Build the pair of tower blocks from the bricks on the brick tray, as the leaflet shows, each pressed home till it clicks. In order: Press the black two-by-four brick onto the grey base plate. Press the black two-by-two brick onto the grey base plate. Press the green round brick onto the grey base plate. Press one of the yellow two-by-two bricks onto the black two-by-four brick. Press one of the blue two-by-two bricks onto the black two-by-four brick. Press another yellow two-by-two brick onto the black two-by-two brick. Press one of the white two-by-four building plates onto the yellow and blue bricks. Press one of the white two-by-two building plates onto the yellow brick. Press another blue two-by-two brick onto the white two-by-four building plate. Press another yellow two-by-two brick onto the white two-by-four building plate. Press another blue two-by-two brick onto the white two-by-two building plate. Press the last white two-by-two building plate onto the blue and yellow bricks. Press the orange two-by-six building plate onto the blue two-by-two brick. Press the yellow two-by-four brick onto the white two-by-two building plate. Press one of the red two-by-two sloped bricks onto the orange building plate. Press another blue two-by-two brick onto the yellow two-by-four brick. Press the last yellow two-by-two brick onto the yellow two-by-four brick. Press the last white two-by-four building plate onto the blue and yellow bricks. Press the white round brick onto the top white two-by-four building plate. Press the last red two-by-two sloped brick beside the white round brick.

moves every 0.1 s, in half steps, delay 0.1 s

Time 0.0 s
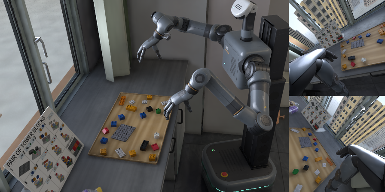C535 R491733670500600500401500486096t517487622i529606624m506607625r482607621e549717750 L523746557500600501599500514096t517513622i529394623m506393625r482393621e615752533

hold
R500496500 L500496500
R500486500e500486500 L500488500e500488500
R500474500e500472500 L500474500e502474500
R502462500e500462500 L502462500e502460500
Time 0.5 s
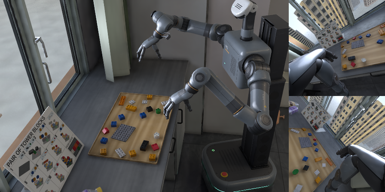C535 R491730670500600500401500486096t517487622i529606624m506607625r482607621e549714750 L523743557500600501599500514096t517513622i529394623m506393625r482393621e615749533

R502452500e500456500 L502452500e498454500
R500446500e499452498 L500446500e494452499
R500452500e499456498 L500452500e496456499
R500458500e500460500 L500458500e498458500
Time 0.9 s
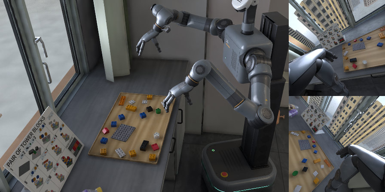C535 R491719670500600500401500486096t517487622i529606624m506607625r482607621e549704749 L523733557500600501599500514096t517513622i529394623m506393625r482393621e614739532

R500458500e500460500 L500458500e500460500
R500458500e500458500 L500456500e500458500
R502458500e500458500 L500458500e500458500
R502462500e501460502 L500462500e502460500
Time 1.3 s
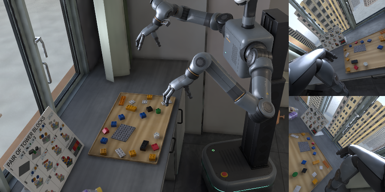C535 R491710670500600500401500486096t517487622i529606624m506607625r482607621e549695749 L523724557500600501599500514096t517513622i529394623m506393625r482393621e614730532

R500458500e500458500 L500458500e500458500
R500460500e500458500 L500460500e500460500
R500458500e500458500 L500458500e500460500
R500462500e500460500 L502460500e502460500
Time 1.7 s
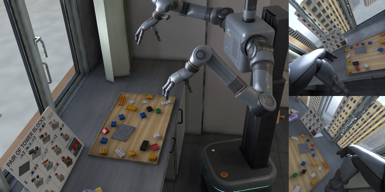C535 R491702670500600500401500486096t517487622i529606624m506607625r482607621e549686749 L523715557500600501599500514096t517513622i529394623m506393625r482393621e614721532

R500458500e500458500 L502458500e500458500
R500460500e500460500 L500462500e500460500
R500470502e501466502 L500470500e504466501
R500484500e501476502 L500482500e506476501
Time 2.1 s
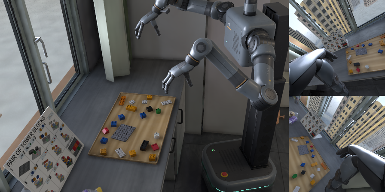C535 R491694670500600500401500486096t517487622i529606623m506607625r482607621e549678749 L523707557500600501599500514096t517513622i529394623m506393625r482393621e614713532

R500494500
hold
hold
R500498500
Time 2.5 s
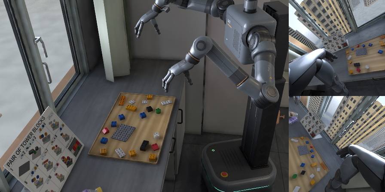C535 R491693670500600500401500486096t517487622i529606623m506607625r482607621e549677750 L523707557500600501599500514096t517513622i529394623m506393625r482393621e615712532

hold
B500500502
B500500507
B500500517
B500500528
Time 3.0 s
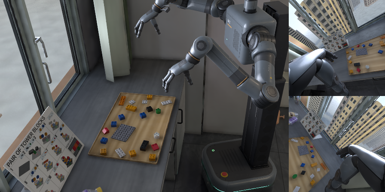C535 R491693668500600500401500485096t517487622i529606624m506607625r482607621e547677748 L524706556500600501599500515096t517513622i529394623m506393625r482393621e617712532

R501498496 L501500496 B500500537
R502498494 B500500545
L503500497 B500500552
B500500559
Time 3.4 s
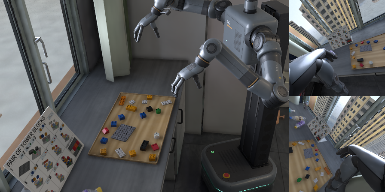C535 R490693651500600500404500474096t517487622i529606624m506607625r482607621e536676735 L537706543500600501596500527096t517513622i529394623m506393625r482393621e633712530

B500500565
R501500498 B500500570
L503498499 B500500575
B500500580
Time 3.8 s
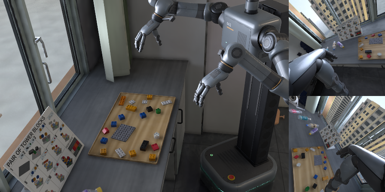C535 R494693622500600500411500455096t517487622i529606624m506607625r482607621e522677713 L561706526499600501589500545096t517513622i529394623m506393625r482393621e659712532

L503500499 B500500583
R503498500 B500500584
B500500584
B500500584
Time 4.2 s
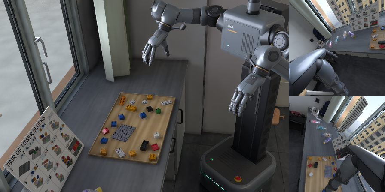C535 R506693588500600500424500435096t517487622i529606623m506607625r482607621e512676683 L595707511499600500576500565096t517513622i529394623m506393625r482393621e689712541

B500500582
B500500579
B500500574
B500500569
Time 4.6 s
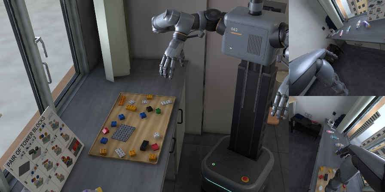C535 R527693559500600500442500419096t517487622i529606623m506607625r482607621e509676652 L631707505499600500558500581096t517513622i529394623m506393625r482393621e714712556

B500500563
L498498501 B500500556
R497500503 B500500549
B500500542
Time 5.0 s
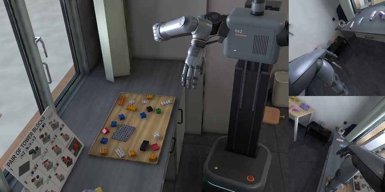C535 R546693540500600500458500409096t517487622i529606623m506607625r482607621e511676630 L658706506499600500542500591096t517513622i529394623m506393625r482393621e730712571

L498500501 B500500532
B500500523
R496500501 B500500513
R494500502 L496498501 B501500505
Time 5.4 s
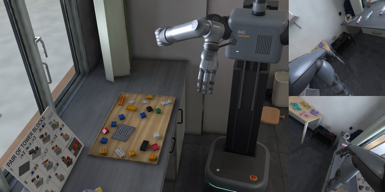C535 R557693532500600500466500406096t517487622i529606623m506607625r482607621e513676621 L672706508499600500534500594096t517513622i529394623m506393625r482393621e736712578

B505500500
L496500499 B513500499
B523500500
B532500500
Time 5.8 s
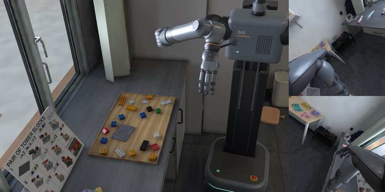C535 R556692530500600500466500406096t517487622i529606623m506607625r482607621e511676616 L670706506499600499534501594096t517513622i529394623m506393625r482393621e734712573

B540500500
B547500500
B554500500
L500500500 B559500500
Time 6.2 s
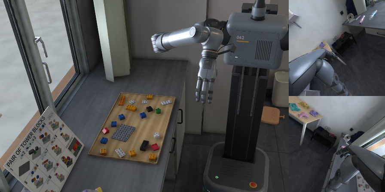C535 R550693512500600500466500406096t517487622i529606624m506607625r482607621e505676598 L664706488499600500534500594096t517513622i529394623m506393625r482393621e728712555

R500500498 B563500500
B565500500
B567500500
B567500500
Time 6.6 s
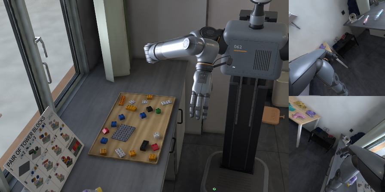C535 R540693486500600500466500406096t517487622i529606623m506607625r482607621e496676571 L655706462499600500534500594096t517513622i529394623m506393625r482393621e719712528

B566500500
B564500500
B561500501
B556500501
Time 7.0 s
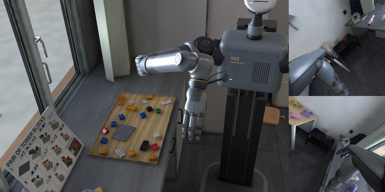C535 R531693459500600500466500406096t517487622i529606623m506607625r482607621e487676545 L646706435499600500534500594096t517513622i529394623m506393625r482393621e709712502

B549500500
B543500500
B535500500
B527500500
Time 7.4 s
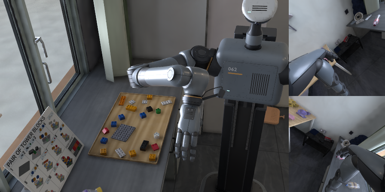C535 R524693439500600500466501406096t517487622i529606623m506607625r482607621e480676527 L639707416499600500533500594096t517513622i529394623m506393625r482393621e703712484

B518500500
B509500500
B502500496
B499500488
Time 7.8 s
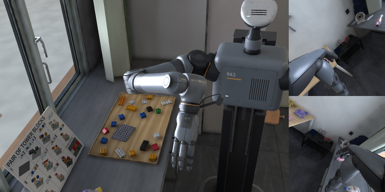C535 R522693433500600501466501406096t517487622i529606623m506607625r482607621e479676523 L637707409499600500533500594096t517513622i529394623m506393625r482393621e701712479

B499500475
R496500501 L496500501 B500500462
B500500452
L493500498 B500500443
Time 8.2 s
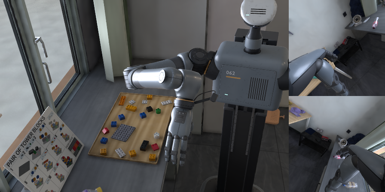C535 R513693441500600500459500409096t517487622i529606623m506607625r482607621e476676536 L626706408499600500541500591096t517513622i529394623m506393625r482393621e693712470

R497500503 L496498501 B500500437
B500500430
B500500425
L498500501 B500500421
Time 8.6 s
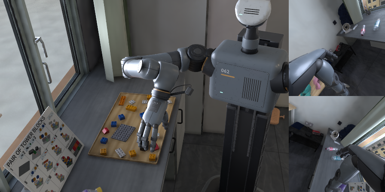C535 R492693461500600500442500418096t517487622i529606623m506607625r482607621e474676562 L596706407499600500558500582096t517513622i529394623m506393625r482393621e674712454

R498500501 B500500420
B500500419
B500500422
B500500425
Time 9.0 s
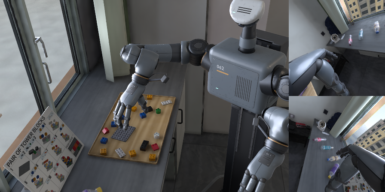C535 R472693490501600500425500434096t517487622i529606623m506607625r482607621e479676592 L560707412499600501575500566096t517513622i529394623m506393625r482393621e647712440

B500500431
B500500439
R501500498 B500500447
B500500456
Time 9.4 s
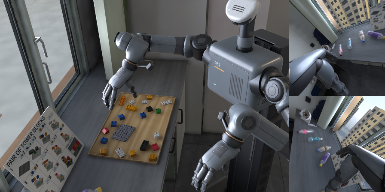C535 R461693517500600500413500451096t517487622i529606623m506607625r482607621e488676615 L532706424499600500587500549096t517513622i529394623m506393625r482393621e624712434

R502500497 L504500498 B500500466
B500500478
L504500498 B500500490
R502498497
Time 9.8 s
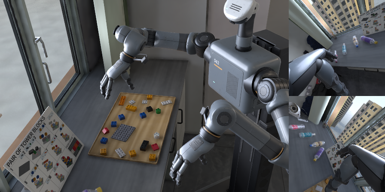C535 R458693530500600500409500459096t517487622i529606623m506607625r482607621e492676623 L521706431499600500591500541096t517513622i529394623m506393625r482393621e615712433

hold
R501500498 L501500498
hold
hold
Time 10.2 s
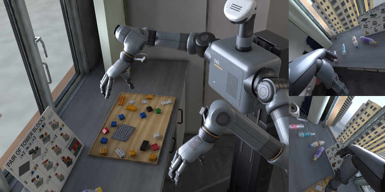C535 R458693530500600500409500459096t517487622i529606623m506607625r482607621e492676623 L521706430499600501591500541096t517513622i529394623m506393625r482393621e616712433

hold
E490500
E467501
E434502
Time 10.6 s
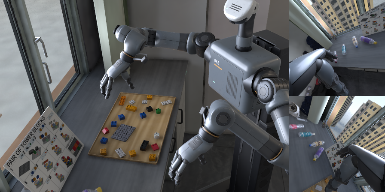C535 R458693530500600500409500459096t517487622i529606623m506607625r482607621e492676623 L521706431499600501591500541096t517513622i529394623m506393625r482393621e616712433

E402503
E375503
E359504
E354504
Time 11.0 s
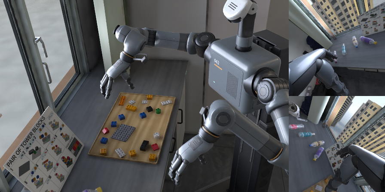C535 R458693530500600500409500459096t517487622i529606623m506607625r482607621e492676623 L521706431499600501591500541096t517513622i529394623m506393625r482393621e616712433

E362504
E383503
E414502
hold
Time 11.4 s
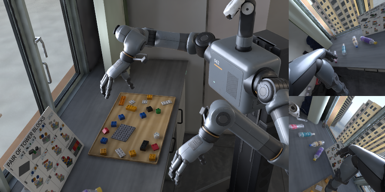C535 R458693530500600500409500459096t517487622i529606623m506607625r482607621e492676623 L521706431499600501591500541096t517513622i529394623m506393625r482393621e616712433

hold
hold
hold
hold
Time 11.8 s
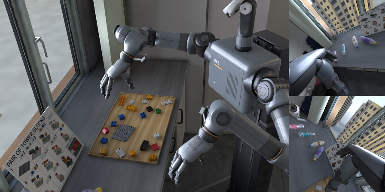C535 R458693530500600500409500459096t517487622i529606623m506607625r482607621e492676623 L521706431499600501591500541096t517513622i529394623m506393625r482393621e616712433

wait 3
R502502496499500498500
R505510489495500496500
R509520481489498491500
R515530472482498485500
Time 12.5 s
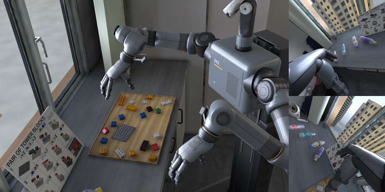C535 R459694528502600497409501458096t517487622i529606623m506607625r482607621e492678623 L521706431499600501591500541096t517513622i529394623m506393625r482393621e616712433

R521538463477500482500e501528502
R527544454471500476500e502534503
R533546450466502470500e504542502
R541548444461506462500e507554503
